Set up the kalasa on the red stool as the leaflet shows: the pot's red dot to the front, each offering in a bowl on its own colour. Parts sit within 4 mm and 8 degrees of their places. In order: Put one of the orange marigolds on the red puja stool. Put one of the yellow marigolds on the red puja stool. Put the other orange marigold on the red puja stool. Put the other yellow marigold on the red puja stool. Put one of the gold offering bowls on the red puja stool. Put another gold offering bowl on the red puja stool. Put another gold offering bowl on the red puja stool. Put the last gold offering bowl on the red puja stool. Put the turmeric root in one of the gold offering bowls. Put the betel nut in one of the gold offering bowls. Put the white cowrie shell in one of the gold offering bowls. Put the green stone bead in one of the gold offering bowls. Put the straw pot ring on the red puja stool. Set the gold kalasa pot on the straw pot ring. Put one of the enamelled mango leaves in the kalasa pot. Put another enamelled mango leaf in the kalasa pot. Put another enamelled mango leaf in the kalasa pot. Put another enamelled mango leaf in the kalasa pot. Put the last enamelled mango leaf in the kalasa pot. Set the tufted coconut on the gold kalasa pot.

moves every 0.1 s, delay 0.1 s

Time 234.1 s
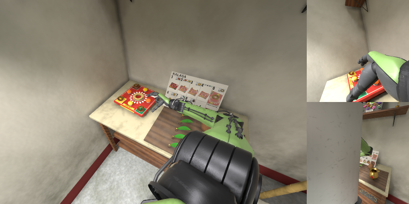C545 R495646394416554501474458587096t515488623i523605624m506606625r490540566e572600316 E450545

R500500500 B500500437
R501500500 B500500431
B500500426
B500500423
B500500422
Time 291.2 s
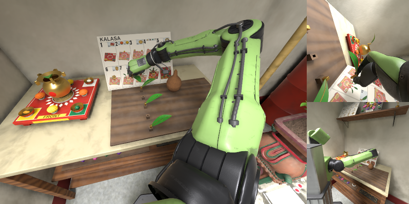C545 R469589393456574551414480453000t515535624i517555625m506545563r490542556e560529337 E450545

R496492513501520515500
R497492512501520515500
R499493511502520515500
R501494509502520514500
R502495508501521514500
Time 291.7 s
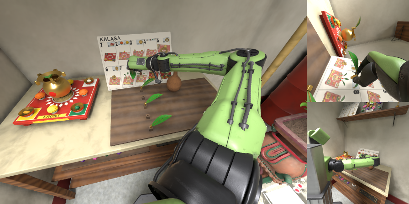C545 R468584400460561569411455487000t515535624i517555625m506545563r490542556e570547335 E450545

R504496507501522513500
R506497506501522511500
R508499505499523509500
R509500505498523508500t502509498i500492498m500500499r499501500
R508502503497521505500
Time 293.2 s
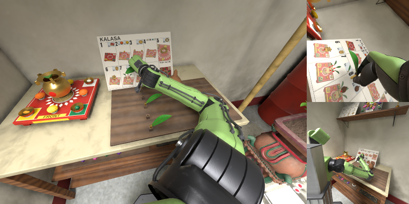C545 R476584404497559581436437544000t516536624i516555626m506545562r489543556e560592331 E450545

R500485500e500485500
R500480499e500481500
R499476500e499479501
R499473500e499478501
R500475500e500477501
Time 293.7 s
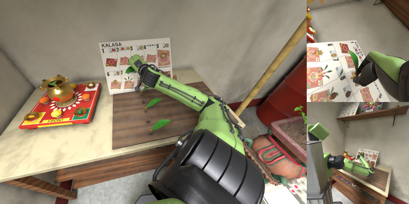C545 R476583404497559581436437543000t516536624i516555626m506545562r489543556e560593331 E450545

R500476500e501477500
R500477500e500478500
R500477500e500478500
R500477500e500478500
R500476500e500478500
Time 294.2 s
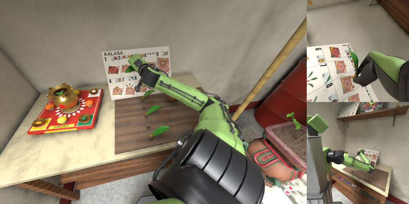C545 R476583404497558581436436543000t516536624i516555626m506545562r489543556e560593331 E450545

R499477500e500478500
R499478500e500478500
R500477500e500478500
R500477500e501477500
R500477500e500478500
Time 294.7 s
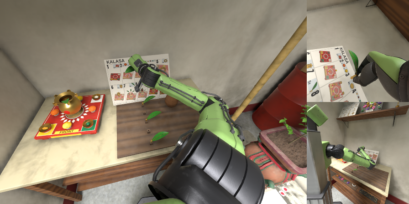C545 R476583404497558581436436543000t516536624i516555626m506545562r489543556e560593331 E450545

R500479500e500478500
R500483500e501480499
R500488500e501485499
R500494500e500493500
hold
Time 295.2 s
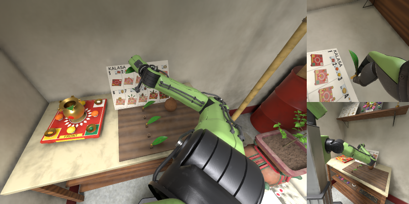C545 R476584404497559581436437544000t516536624i516555626m506545562r489543556e560592331 E450545

hold
B500500501
B500500510
B500500525
R498500499 B500500540
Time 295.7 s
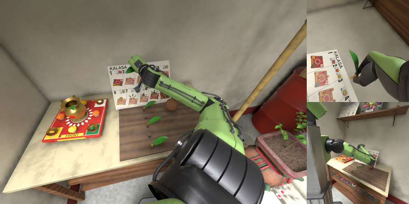C545 R476584404497559581436437544000t516536624i516555626m506545562r489543556e561592330 E450545

R497500499 B500500552
R497500499 B500500562
B500500568
B500500570
B500500569
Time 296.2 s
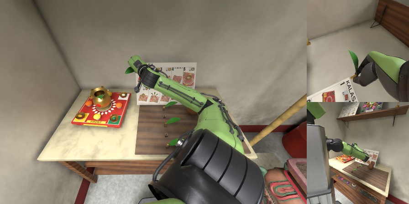C545 R475584404497559581436437544000t516536624i516555626m506545562r489543556e562593329 E450545

B500500565
B500500557
B500500545
R501499500t500508497 B500500532
B500500517
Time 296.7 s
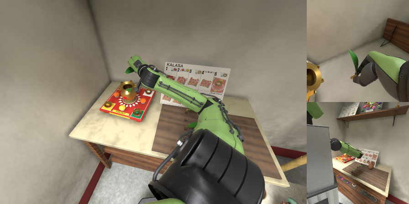C545 R475584404497559581436437544000t516536624i516555626m506545562r489543556e560593330 E450545

R503500500
hold
hold
hold
hold
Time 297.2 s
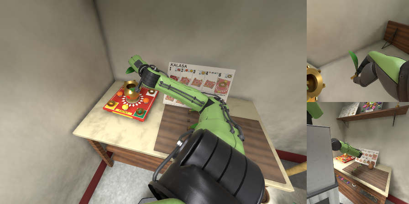C545 R476584404497559581436437544000t515535624i516555626m506545562r489543556e560592331 E450545

R500502501499502500500
R500506502497504500500
R497511503495507499500
R495515505491509498500
R490518506487511497500
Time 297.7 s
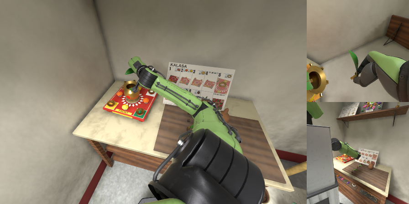C545 R475588405504564577439441552000t515535624i516555626m506545562r489543556e554598330 E450545

R485518506483511496500
R478516503480508497500
R472515502478506497500
R468513500478503497500t502509498
R464512497479500498500
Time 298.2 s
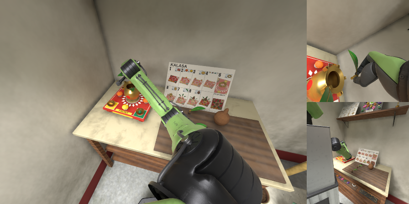C545 R465599407518586547446468578000t515535624i516555626m506545562r489543556e521608330 E450545

R467513495482499498500
R474514495486498498500
R482511497491498499500
R489507498495499500500
hold
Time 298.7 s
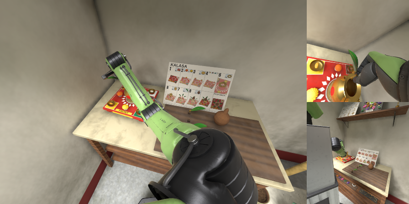C545 R450606404521595523444492582000t515536624i516555626m506545562r489543556e499602331 E450545

R499501499
hold
hold
hold
hold
hold
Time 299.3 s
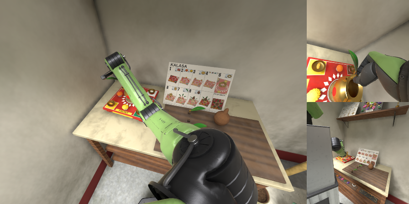C545 R450607403521595522444493582000t515536624i516555626m506545562r489543556e498602331 E450545

hold
R499500500
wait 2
R500499500
R500500500
R500503500
R500507500500500501500
R499510500501500502500
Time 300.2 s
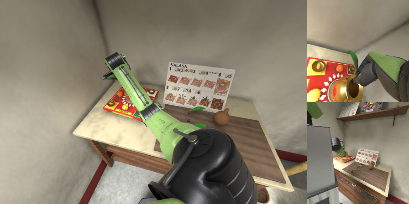C545 R450608404521595522444493582000t515536624i516555626m506545562r489543556e498602331 E450545

R499510500501500502500
R499509500
R499507500500500501500
R500505499
R500504499
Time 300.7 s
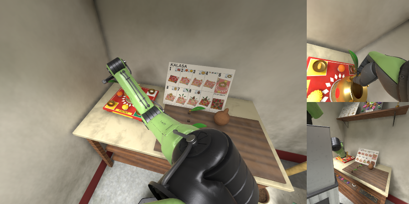C545 R449612404519595523444491583000t515536624i516555626m506545562r489543556e499605329 E450545

hold
hold
hold
R500502500
R500504500
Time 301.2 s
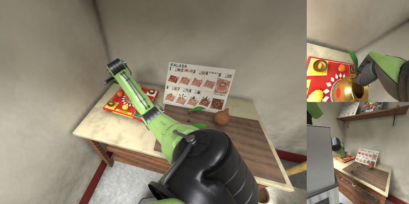C545 R449613404519595524444491583000t515536624i516555626m506545562r489543556e500605329 E450545

R500505500
R500505499
hold
hold
R500500500
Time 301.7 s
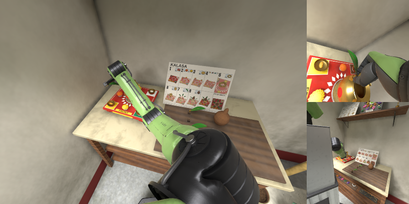C545 R449615403519595523444491583000t515536624i516555626m506545562r489543556e500606328 E450545

hold
Rt501506498i501493498
Rt500502499i500498499
Rt500499500i500501500
Rt500498500i500502500
Rt500497500i499503500
Rt500496500i499504500
Rt500495500i499507499m500499505r500498504
Rt500498500m500499504r500499505
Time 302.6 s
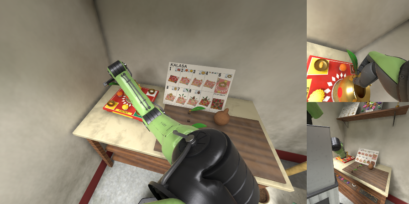C545 R449615403519595523444491583004t515532624i516558626m506545562r489543556e500606328 E450545

Rm500499507r501499505
Rt500501500i500501500m500500504r501499505
Rr500499505
Rm500500502r500499504
Rm500500502
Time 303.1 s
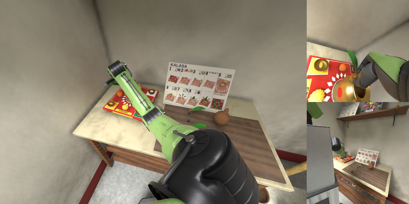C545 R449615403519595523444491583009t515530624i515564625m506544570r490541564e500606328 E450545

Rm500500502
Rm500500502
R500499500m500500502
R500492500m500500502
R502484500500500499500t500496500i499504500m500500502
R512474501501502498500
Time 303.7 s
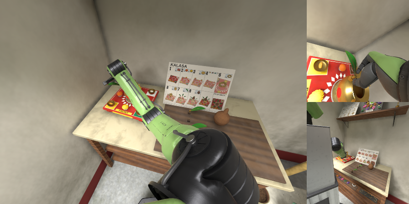C545 R449613403519595523444491583008t515530624i515564625m506543573r490540566e500606328 E450545

R526469502501505497500i500503500
R544473500501510495500
R558485494500514495500
R560506485498517494500
R557524479495519494500
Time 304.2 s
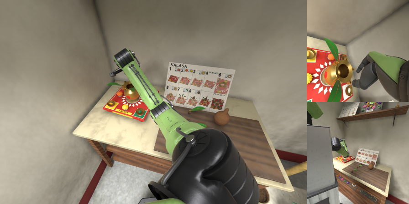C545 R471602402529593521459493591014t515526624i515567625m507543574r490540566e509602333 E450545

R554535480496517492500
R554539484498513490500
R556538486499513489500
R557535487499514489500
R554533490500518492500
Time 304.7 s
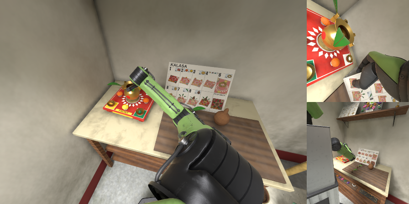C545 R501620392548587506486501599014t515526624i515567625m507543574r490540566e535608329 E450545

R548531494501522496500
R535524498502519499500
R521514500502513500500
R510506500
R503502500500502500500
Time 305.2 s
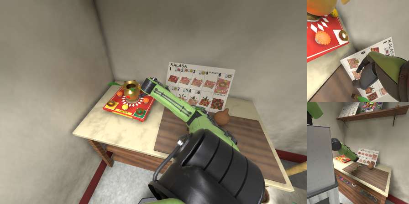C545 R521633389552585492517499599014t515526624i515567625m507543574r490540566e549607325 E450545

R500500500
hold
hold
B500500490
B500500472
R501500499 B500500455
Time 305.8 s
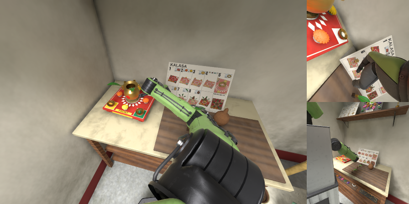C545 R521633389552585491518499598014t515526624i515567625m507543574r490540566e550607325 E450545

R502500499 B500500445
R501500500500500500500 B500500443
B500500451
B500500466
B500500484
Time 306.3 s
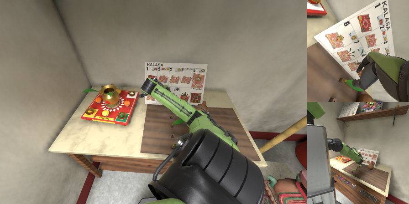C545 R521633389552585491518499598014t515526624i515567625m507543574r490540566e549607325 E450545

R498499500
hold
hold
hold
hold
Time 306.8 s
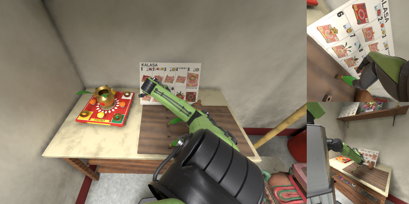C545 R521633389552585491517499598014t515526624i515567625m507543574r490540566e549607325 E450545

R501508500500498500500
R502517500500496500500
R503521499500495500500
R502518498500495500500
R501511499
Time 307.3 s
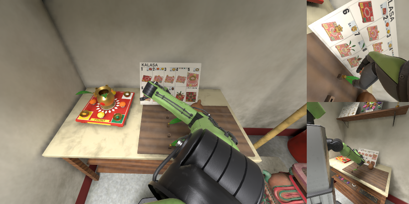C545 R522639389553585494513499599014t515526624i515567625m507543574r490540566e551608323 E450545

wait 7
R501500500
hold
hold
R500500500500499500500
hold
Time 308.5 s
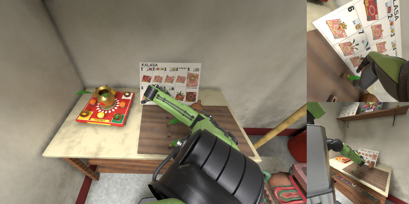C545 R522642389553585495510499599014t515526624i515567625m507543574r490540566e553609322 E450545

R500504500500499500500
R500510500500498501500
R500516499500496501500
R500519499500495501500t501505500i500496500
R500516500500496501500t500506500
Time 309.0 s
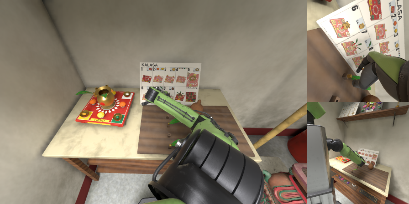C545 R522646389553585497506499600014t515526624i515567625m507543574r490540566e554610320 E450545

R500511500t500506500i500495500
R499505499500499500500t500505500i500495500
Rt500504500i500495500
R500500500500500500500t500504500i500495500
R500500500t500505500i501495500
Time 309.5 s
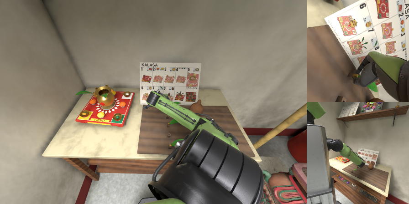C545 R522651389552585499502500600003t515534624i516560626m507543574r490540566e555611318 E450545

Rt500505500i501495500
Rt500502499i500498499
Rt501505498i501494498m500500499r500500499
Rt501509496i501491496m500500497r500500497
Rt501509497
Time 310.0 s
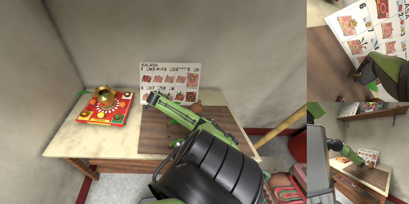C545 R522651389552586499502500600000t515536625i516557626m507543574r490540566e555611318 E450545

Ri502491497m500500497r500500497
R500499500m500500497r500500497
R500496500m500500497
R499492500500500499500i501491497m500500497r500500497
R499488499501500499500
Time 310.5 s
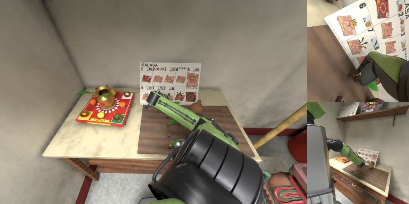C545 R523651389552585499503499600000t515537624i517556625m507543569r490541561e555611318 E450545

R500485499502500498500m500500497r500501497
R505482498505497498500
R508480498508494497500
R509481500511488497500m500500497r500501498
R506482504513483498500
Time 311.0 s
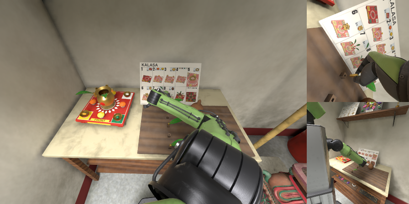C545 R524642389555583508498492600000t515537624i516556625m507544566r490541557e561606320 E450545

R500481510512480498500
R495478516510479497500m500501499r500501500
R489474523509479496500
R485472528508480496500
R486474527506483496500
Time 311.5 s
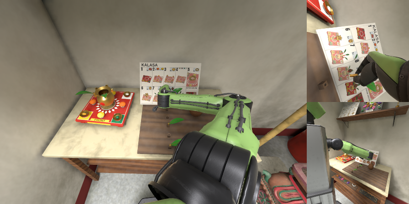C545 R523630398549575545461473588000t515537624i516556625m507544563r490543556e576581325 E450545

R488478522505487497500
R492484516503492498500
R495490509502495499500
R498495504
Re500501500
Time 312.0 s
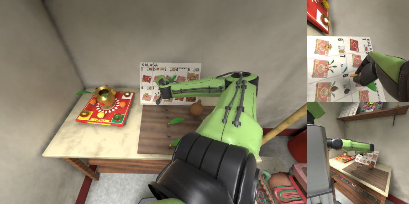C545 R518619409541568561442469575000t515537624i516556625m507545563r490543556e574562332 E450545

hold
hold
hold
hold
B500500504
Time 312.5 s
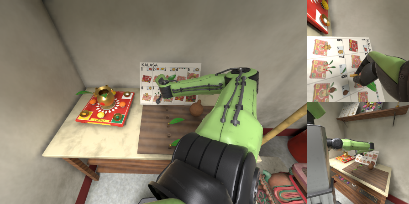C545 R518619409541568561441468575000t515537624i516556625m507545563r490543556e573561333 E450545

B500500517
R498499500e503510497 B500500536
Re503514496 B500500551
R497500500 B500500559
B500500559
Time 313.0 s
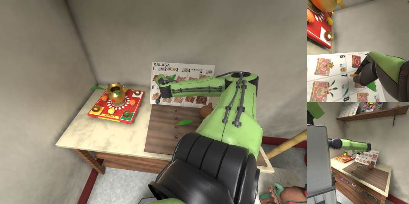C545 R517619409541568561441469575000t515537624i516556625m507545563r490543556e576564330 E450545

B500500553
B500500540
B500500522
R502500500
R503500500
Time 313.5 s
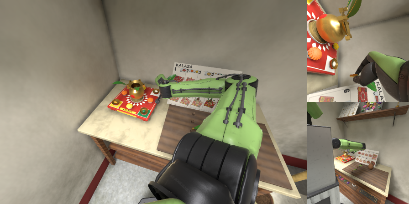C545 R517619409541568561441469575000t515537624i516556625m507545563r490543556e575566331 E450545

hold
hold
hold
R497499501500498500500
R493498503500495500500
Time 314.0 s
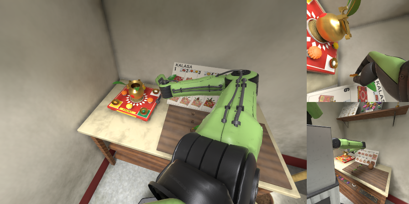C545 R517619409541568561441469574000t515537624i516556625m507545563r490543556e574562332 E450545

R487496506499490500500e490472509
R480495509498486499500e483460514
R470492512496482499500e475456516
R463489515494479498500
R459484517493480497500
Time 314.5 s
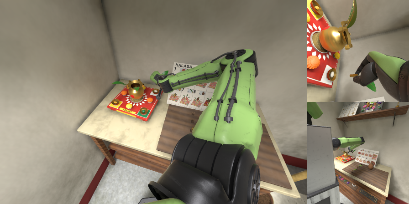C545 R506615415526570566424473559000t515537624i516556625m507545563r490543556e567548337 E450545

R458480517493482497500
R457477517493485496500
R458478516493489496500
R462487512493493496500
R468496508494496495500
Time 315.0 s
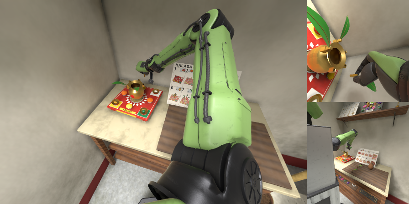C545 R482605424514578561409486538000t515537624i516556625m507545563r490543556e539525343 E450545

R479503503496498496500
R489505500497499498500
R497503499
hold
hold
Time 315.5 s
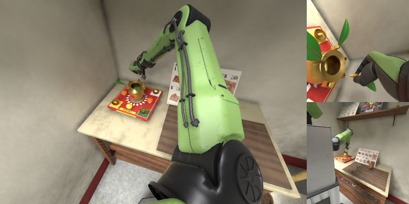C545 R474607425516581557407493536000t515537624i516556625m507545563r490543556e523523344 E450545

hold
hold
R500500500
hold
R499500500
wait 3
R499504499500500499500
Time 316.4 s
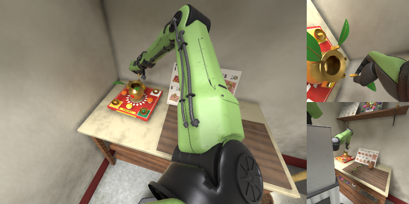C545 R474607425516581557407493536000t515537624i516556625m507545563r490543556e523523344 E450545

R498508499500500498500
R497510500500500497500t502509497
R497510500500500497500
R499509500
R500506500500501499500
